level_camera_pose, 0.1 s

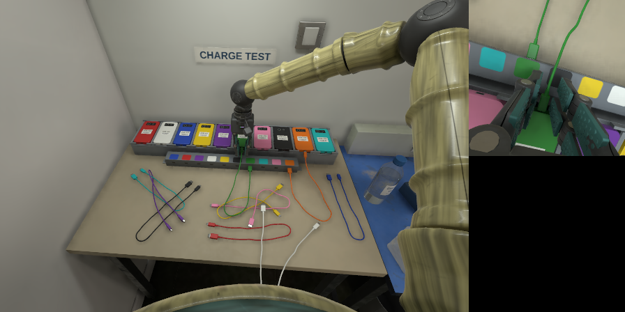R 29 612 655, 0 99 -11, -100 1 7, 24. Base. Camera 1495, 0 70 71, 100 0 0
R507653414500599489400501507024 B500500500

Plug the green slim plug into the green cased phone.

R507651414500599489400501507024
